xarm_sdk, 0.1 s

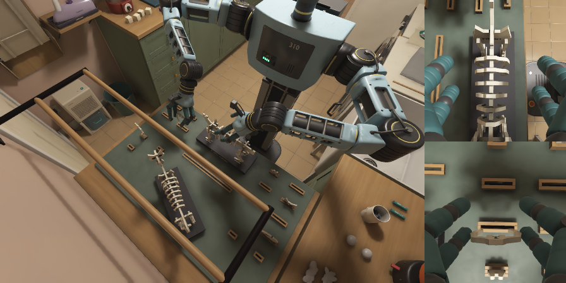R 479 -229 978, 50 2 -87, 3 -100 0, 48, tips 19 -33 131, 19 32 131, -19 36 131, -19 -35 131. L 420 -8 1057, 1 -61 -79, -100 0 -1, 84, tips 19 50 131, 19 -50 131, -19 -50 131, -19 50 131. Base. Camera 778 194 1661, -39 -30 -87, -63 78 1
right.set_servo_cartesian([479.1, -228.5, 977.9, -179.8, -30.1, 1.9])
right.set_gripper_position(368)
right.move_thumb(18.6, -32.7, 131.0)
right.move_index(18.6, 32.0, 131.1)
right.move_middle(-18.6, 35.8, 131.1)
right.move_ring(-18.6, -34.9, 130.9)
left.set_servo_cartesian([420.4, -8.2, 1056.6, -179.4, -37.3, -90.2])
left.set_gripper_position(642)
left.move_thumb(18.6, 50.3, 131.2)
left.move_index(18.6, -50.2, 131.4)
left.move_middle(-18.6, -49.7, 131.4)
left.move_ring(-18.6, 50.4, 131.1)
base.move(0.0, 0.0, 0.0)

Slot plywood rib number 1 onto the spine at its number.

right.set_servo_cartesian([471.7, -204.6, 1027.3, -180.3, -29.8, 13.6])
right.set_gripper_position(373)
right.move_thumb(18.6, -33.1, 131.1)
right.move_index(18.6, 32.3, 131.2)
right.move_middle(-18.6, 29.8, 131.1)
right.move_ring(-18.6, -29.5, 131.0)
left.set_servo_cartesian([409.7, 63.8, 1057.5, -180.1, -29.7, -89.8])
left.set_gripper_position(644)
left.move_thumb(18.6, 50.5, 131.2)
left.move_index(18.6, -50.6, 131.3)
left.move_middle(-18.6, -50.7, 131.4)
left.move_ring(-18.6, 50.8, 131.0)
base.move(0.0, 0.1, 0.0)
